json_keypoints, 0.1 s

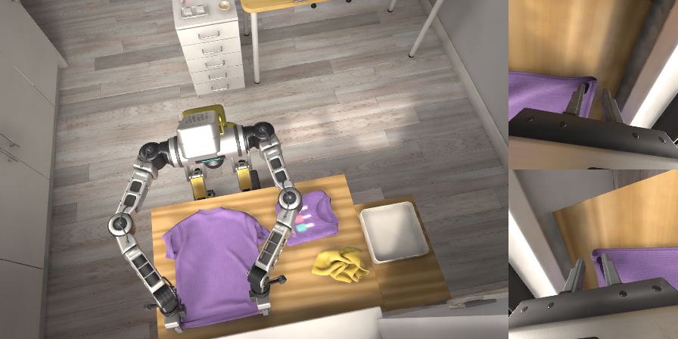R 671 -226 37, 44 0 -90, -90 0 -44, 31. L 671 100 38, 44 0 -90, 90 0 44, 31. Base. Camera 727 109 1459, -40 4 -91, 19 98 -4
{"right": {"points": [618.1, -225.7, 145.2, 693.5, -225.7, 48.5, 648.0, -225.7, 26.2]}, "left": {"points": [618.6, 99.7, 145.5, 694.3, 100.1, 49.0, 648.5, 99.9, 26.5]}, "base": [0.0, 0.0, 0.000]}

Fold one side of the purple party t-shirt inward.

{"right": {"points": [617.1, -225.2, 164.7, 696.0, -225.9, 70.0, 645.3, -225.4, 44.7]}, "left": {"points": [616.5, 100.7, 164.5, 696.6, 101.1, 70.6, 645.9, 100.9, 44.7]}, "base": [-0.1, 0.0, 0.000]}
